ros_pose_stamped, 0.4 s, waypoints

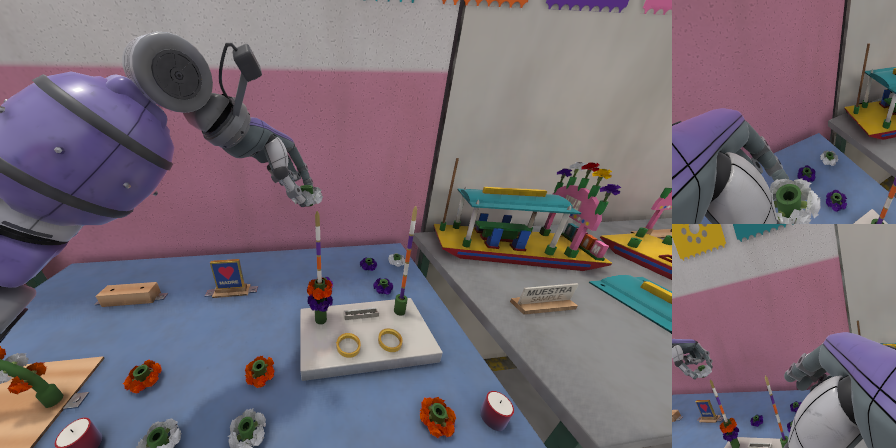R 311 -366 408, 17 76 -63, 98 -5 21, 96, tips 15 -12 123, 21 106 124, 4 106 125, -13 107 122. L 601 1 322, -10 -49 -87, -97 24 -2, 24, tips 15 -19 124, 16 -72 125, 7 -45 65, -10 -42 57. Base. Head -6 26. Camera 212 -10 449, 90 -9 -43, -10 -99 0
right_pose: {position: {x: 0.3109, y: -0.3664, z: 0.4085}, orientation: {x: -0.623, y: -0.652, z: -0.370, w: 0.223}}
right_gripper: {position: 0.0960}
right_thumb: {thumb_x: 0.0150, thumb_y: -0.0121, thumb_z: 0.1231}
right_index: {index_x: 0.0211, index_y: 0.1057, index_z: 0.1242}
right_middle: {middle_x: 0.0040, middle_y: 0.1063, middle_z: 0.1253}
right_ring: {ring_x: -0.0125, ring_y: 0.1067, ring_z: 0.1216}
left_pose: {position: {x: 0.6008, y: 0.0007, z: 0.3218}, orientation: {x: 0.595, y: -0.761, z: 0.167, w: 0.197}}
left_gripper: {position: 0.0242}
left_thumb: {thumb_x: 0.0150, thumb_y: -0.0192, thumb_z: 0.1240}
left_index: {index_x: 0.0157, index_y: -0.0721, index_z: 0.1251}
left_middle: {middle_x: 0.0066, middle_y: -0.0448, middle_z: 0.0645}
left_ring: {ring_x: -0.0097, ring_y: -0.0420, ring_z: 0.0574}
base: {forward: 0.0000, left: 0.0000, turn_left: 0.000}
head: {pan: -0.105, tilt: 0.449}

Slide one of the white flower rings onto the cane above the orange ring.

right_pose: {position: {x: 0.3108, y: -0.3659, z: 0.4088}, orientation: {x: -0.624, y: -0.652, z: -0.369, w: 0.222}}
right_thumb: {thumb_x: 0.0149, thumb_y: -0.0120, thumb_z: 0.1231}
left_pose: {position: {x: 0.5994, y: -0.0132, z: 0.3218}, orientation: {x: 0.593, y: -0.762, z: 0.169, w: 0.197}}
left_gripper: {position: 0.0093}
left_thumb: {thumb_x: 0.0157, thumb_y: -0.0259, thumb_z: 0.1232}
left_index: {index_x: 0.0163, index_y: -0.0657, index_z: 0.1241}
left_middle: {middle_x: 0.0067, middle_y: -0.0448, middle_z: 0.0645}
left_ring: {ring_x: -0.0097, ring_y: -0.0412, ring_z: 0.0581}
base: {forward: 0.0000, left: 0.0002, turn_left: 0.000}
head: {pan: -0.088, tilt: 0.464}
